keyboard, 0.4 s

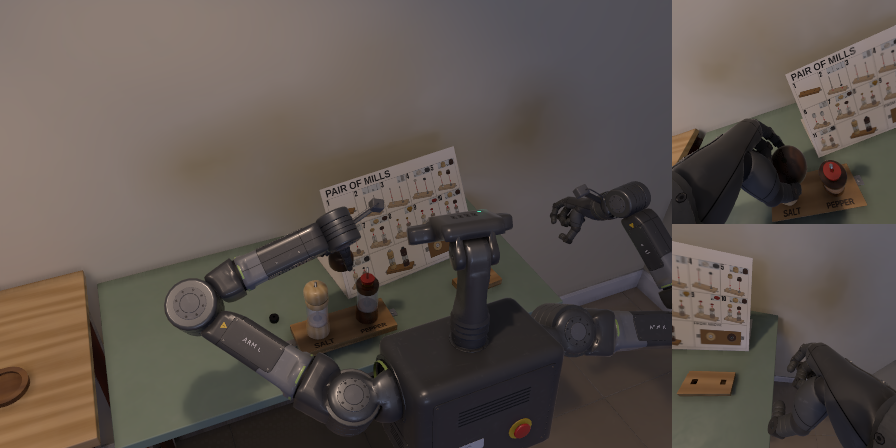R 536 989 1174, -39 92 -3, -6 0 100, 29, tips 16 17 107, 16 77 107, 6 43 74, -10 40 66, -21 40 59. L -10 920 1016, 23 96 15, 54 0 -84, 35, tips 15 -12 124, 15 -78 125, 6 -45 63, -10 -43 56, -22 -42 51. Base. Camera 1164, -1 63 78, 100 2 0

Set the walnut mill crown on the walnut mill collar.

L> d47 f19 w19 x15
